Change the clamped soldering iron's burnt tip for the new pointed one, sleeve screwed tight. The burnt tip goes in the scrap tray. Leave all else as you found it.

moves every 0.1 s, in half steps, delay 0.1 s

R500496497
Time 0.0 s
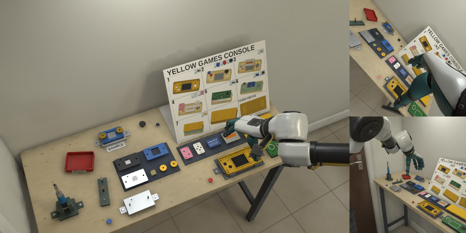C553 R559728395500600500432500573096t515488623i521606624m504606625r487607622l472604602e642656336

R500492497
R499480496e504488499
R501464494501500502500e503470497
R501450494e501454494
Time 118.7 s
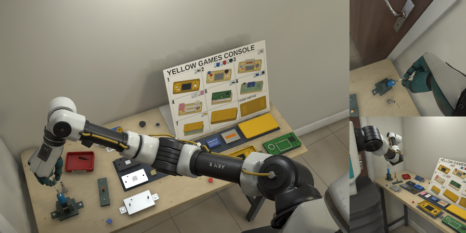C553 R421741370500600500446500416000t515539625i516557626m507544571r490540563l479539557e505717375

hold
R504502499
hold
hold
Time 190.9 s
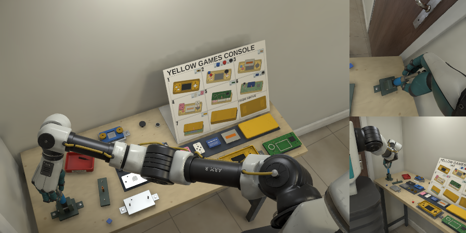C553 R421761370500600500471500404012t515533624i524561626m506559625r490540566l479539559e500714369

R504496499500502500500t500499500m500495500
R504498499500520500500t500505499i499496499m500498499r500500499
R504498499500544500500t501510497i499493499m500496498r500500497l500501498
R506498501501560502500t501514496i499493498m500496497l501500497
R506496498500570500500t502514495i499493498m500494497r500500497l501501497
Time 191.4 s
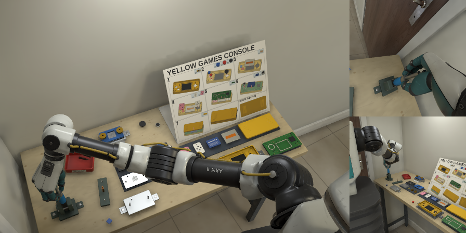C553 R421761370500600500453500412010t514534624i524560626m506558625r490540564l479539558e508722373

R505496496500582500500t503514495i499492497m500493496r500500497l501501498
R505496496500594500500r500500497l501500498
R505496496501602502500r500500497l500500498
R505496496500606503500m499493497r500500497l500500498
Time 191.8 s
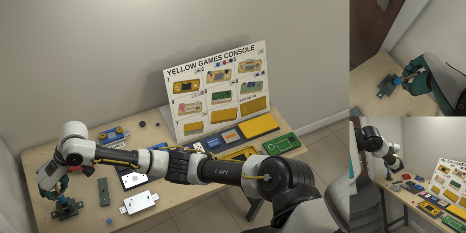C553 R422761370501600500412501452009t514535624i524560625m507559625r490540561l479540555e519734375

R503496495500610503500
R503496495500612500500t504513496r500501498l500501498
R502496496502612499500
R501498494502614499500
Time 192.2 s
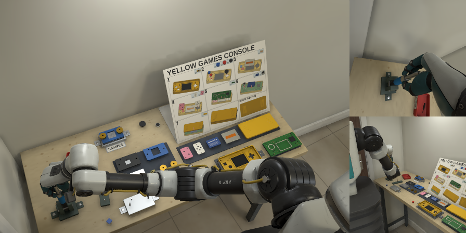C553 R422761370500600499403500526009t514535624i524560625m506558625r490540558l479541553e520741360

R501498494503614500500r500501498l500501499
R499496496503608500500
R499496496503574500500
R500496497t505514495m500496498r499502499l500500499
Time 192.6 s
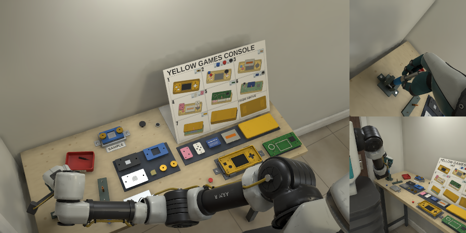C553 R422761369500600500447500585008t514535624i524559625m506556624r490541556l478542551e511737345

hold
hold
R502496499
hold
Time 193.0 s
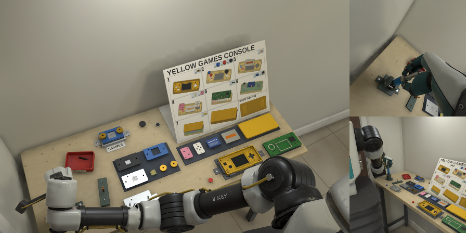C553 R422761369500600500453500588008t515535624i524560625m506556624r490543556l478542551e511736344

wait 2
R500496497500496500500t503509497i498494498m500498499
R499496498500486500500t501502500i500499500m500499500
R499496498500452500500t500498500i500502500m500502500
R500496497500416500500t500497500i500504500m500504500
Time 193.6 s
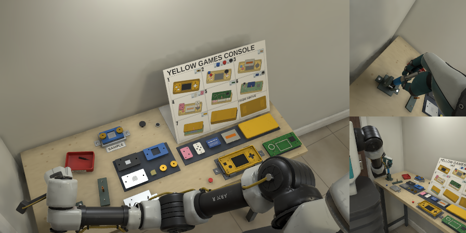C553 R422761369500600500447500585010t515533624i524560625m506556624r490543556l478542551e513738347

R500496497500394500500t500494500i500507500m500509500r500499501l500500501
R502496499500388500500t500493500m500510501r500498504l500499504
R503494500498386501500t500496500m500507501l501497504
R504494499498386501500m500502501r500499506l501499504
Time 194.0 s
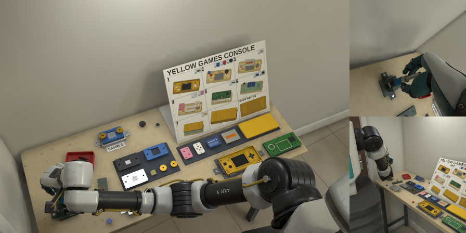C553 R422761369501600501404500529025t515527624i524567625m506566625r490541558l478541553e520740363

R504494499498390501500
R502494499498392501500i499500500r500500502l500500502
R500494500498396501500r500500502l500500502
R500494500498398501500r500500502
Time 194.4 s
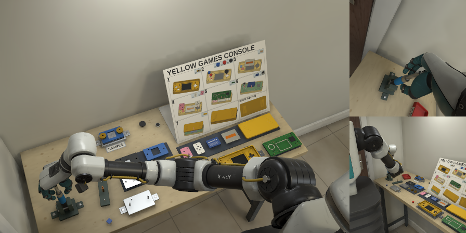C553 R422761369500600501411501455026t515527624i524567625m506567625r490541563l478540556e518732375

R502494499498408501500r500500502l500500502
R502492499498422501500r500500502
R502494499500432500500l501500501
R503494497500444500500r500499501l501500501
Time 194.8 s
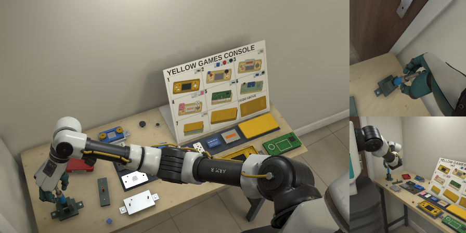C553 R421761370500600500452500412026t515527624i523567625m506567625r490541565l478540559e505720372

R505494496500466500500
hold
hold
hold
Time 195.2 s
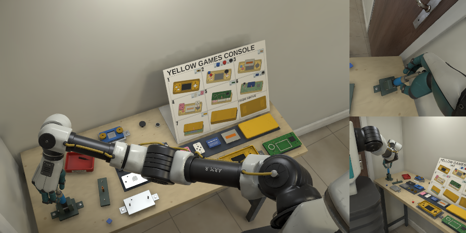C553 R421761370500600500471500404026t515527624i523567625m506567625r490540566l479540559e501714369

Rt500503500i500496500m501496500
Rt500504500i500495500m501495500
Ri500495500m500495500
Rt500503500i500495500m500495500
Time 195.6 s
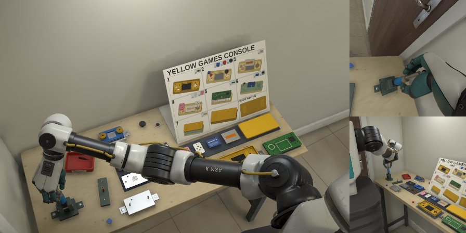C553 R421761370500600500471500404019t515529624i523563625m507563625r490540566l479540559e501714369

Rt500503500i500495500m500495500
Rt500503501i500495500m500494500
Rt500504500i500500499m500500499
Rt501502499i500497499m500497498
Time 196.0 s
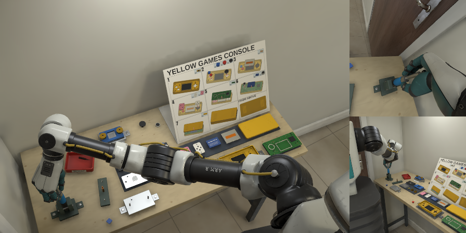C553 R421761369500600500471500404013t515532625i524559626m507559626r490540566l479540559e501714369

Rt501509497i499494498m499494497r500501498l500500499
Rt502515495i498490497m499490496r500500497l500500497
R504496499500502500500t502517494i498490496m499490496r500500497
R504496499500520500500i498489496r500500497l501501497
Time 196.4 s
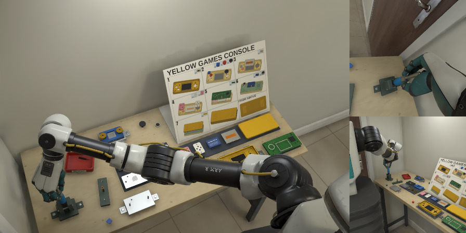C553 R421761370500600500470500405010t515534624i524559625m506558625r490540563l478540557e501714369

R504496499500544500500r500500497
R504496499500560500500r500500497l501501498
R504496499500568500500r500500497l500500498
R503496497500582500500
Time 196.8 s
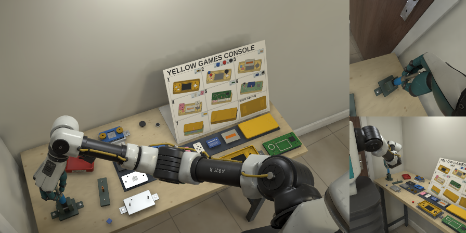C553 R421761370500600500438500422008t515535624i524558625m506557625r490540560l479541554e511725375

R503496497500594500500r500501497l500500498
R503496497500602500500
R503496497500604500500
R502498496500608500500r500501499l500501499
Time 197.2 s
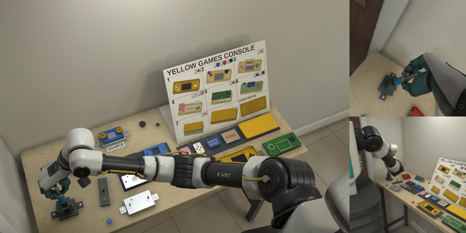C553 R422761370500600500402500478008t514535624i524558625m506557625r490541557l479541552e521736373

R502498496500610500500
R502498496500612500500
R502498496502614499500r499501499l500500499
R502498496502614499500
